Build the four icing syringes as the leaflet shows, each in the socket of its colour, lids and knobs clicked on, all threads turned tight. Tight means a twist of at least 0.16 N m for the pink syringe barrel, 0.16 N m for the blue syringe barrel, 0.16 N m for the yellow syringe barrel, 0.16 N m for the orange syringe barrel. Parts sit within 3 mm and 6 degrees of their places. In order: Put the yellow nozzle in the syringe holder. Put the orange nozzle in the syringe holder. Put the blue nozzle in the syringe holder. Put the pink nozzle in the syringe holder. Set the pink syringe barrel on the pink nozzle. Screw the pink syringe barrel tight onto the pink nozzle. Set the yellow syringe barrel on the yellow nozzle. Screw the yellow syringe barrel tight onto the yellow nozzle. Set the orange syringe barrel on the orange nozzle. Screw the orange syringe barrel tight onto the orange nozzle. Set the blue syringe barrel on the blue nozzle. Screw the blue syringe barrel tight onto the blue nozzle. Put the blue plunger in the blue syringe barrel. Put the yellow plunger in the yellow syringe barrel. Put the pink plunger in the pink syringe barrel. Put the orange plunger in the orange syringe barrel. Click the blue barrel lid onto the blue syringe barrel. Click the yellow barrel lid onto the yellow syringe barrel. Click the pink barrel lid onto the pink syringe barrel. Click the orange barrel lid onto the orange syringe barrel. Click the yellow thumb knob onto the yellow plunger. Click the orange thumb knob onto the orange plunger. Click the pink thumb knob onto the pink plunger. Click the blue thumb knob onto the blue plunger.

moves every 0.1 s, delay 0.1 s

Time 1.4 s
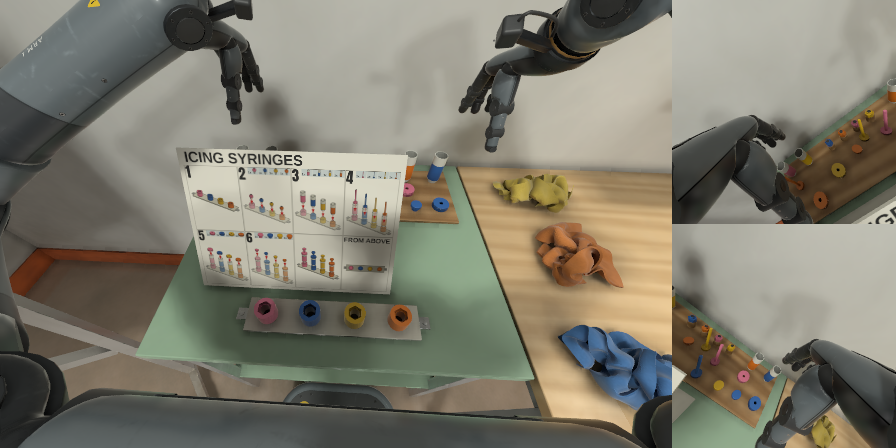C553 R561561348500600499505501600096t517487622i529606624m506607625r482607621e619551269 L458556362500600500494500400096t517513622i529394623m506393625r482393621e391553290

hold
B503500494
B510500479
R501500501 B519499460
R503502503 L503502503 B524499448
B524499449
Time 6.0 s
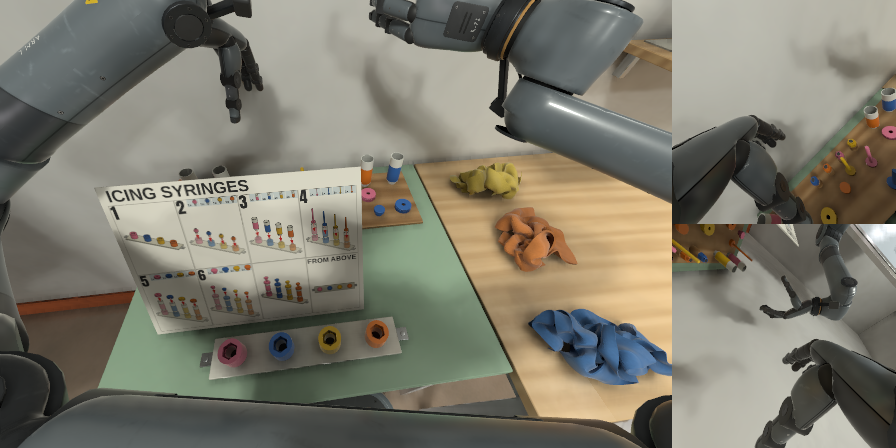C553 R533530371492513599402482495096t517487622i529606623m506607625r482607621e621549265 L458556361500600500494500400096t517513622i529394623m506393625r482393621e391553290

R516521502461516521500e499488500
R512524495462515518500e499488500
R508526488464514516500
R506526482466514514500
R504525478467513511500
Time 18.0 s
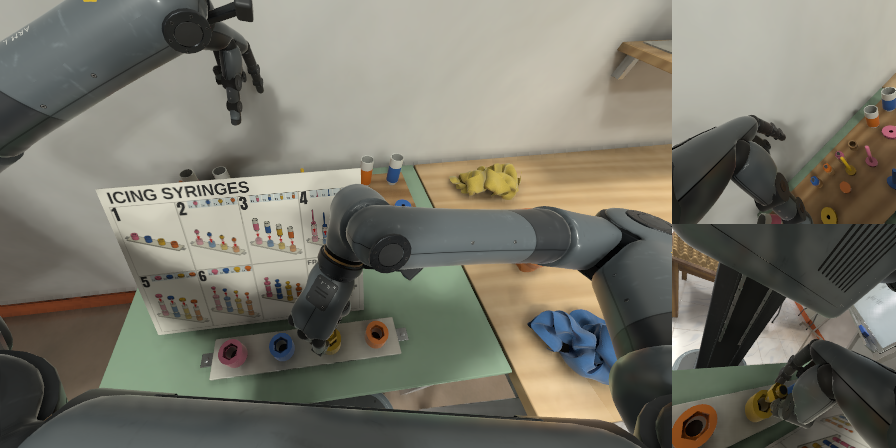C553 R496614276502600499440500420009t516528624i525561625m506545564r486543556e595573292 L458557362499600500494500400071t517513622i529395624m506456575r487459567e388541286

L500499500e496473487
Le498473488
Le500474489
Le501476489
L500499499501501500500e502478489
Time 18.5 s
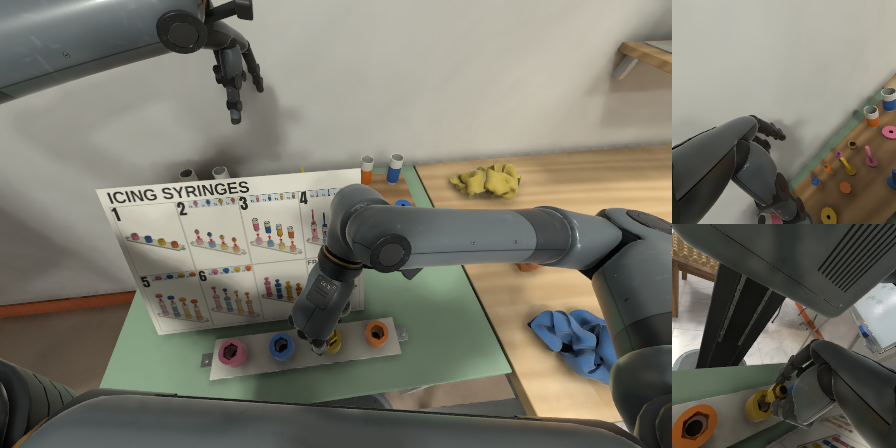C553 R496615276502600499440500420009t516528624i525561625m506545564r486543556e595573292 L458557362500600500495500400071t517513622i529395624m506456575r487459567e388527279

L500499500e503480491
L500499500500500501500e504480492
Le504481492
Le505481492
Le505481491
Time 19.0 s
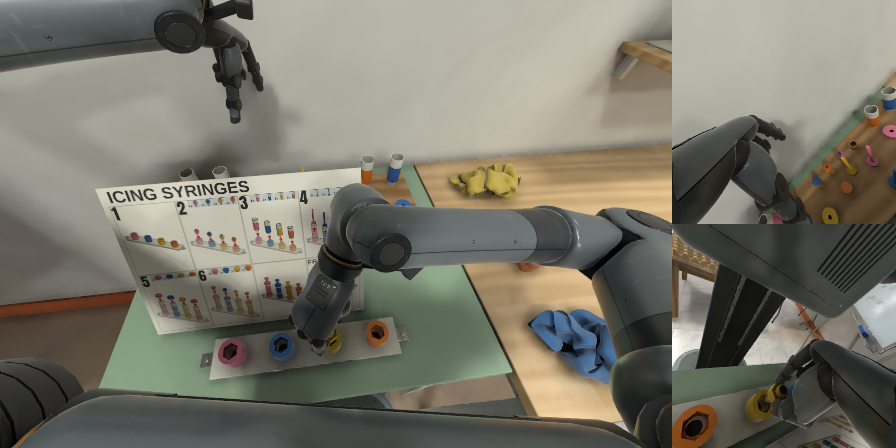C553 R496614276502600499440500420009t516528624i525561625m506545564r486543556e595573292 L458556361499600500494500400071t517513622i529395624m506456575r487459567e390516275

R500500500 Le506481491
Le507481492
Le508481491
Le510480491
L500499500e509483492
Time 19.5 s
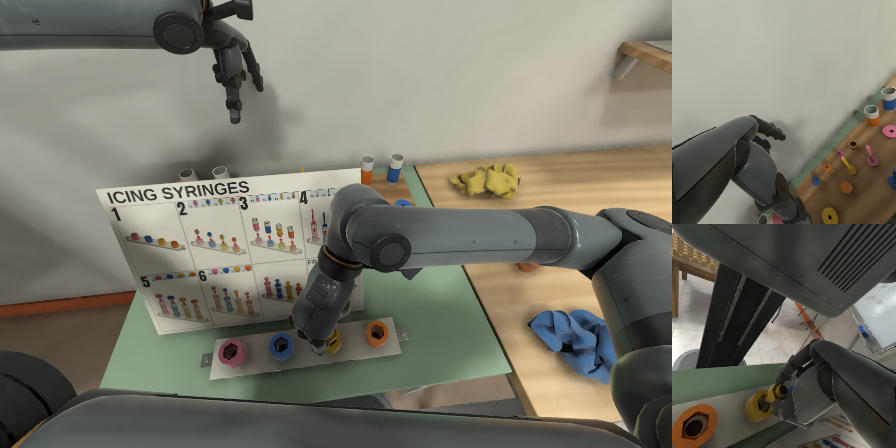C553 R496614276502600499440500420009t516528624i525561625m506545564r486543556e595573292 L458557361500600500494500400071t517513622i529395624m506456575r487459567e394505270

Le505491496
hold
hold
R500501500 Li500501501
R501504501500498500500 L500501501500502500500t500494502i499511502
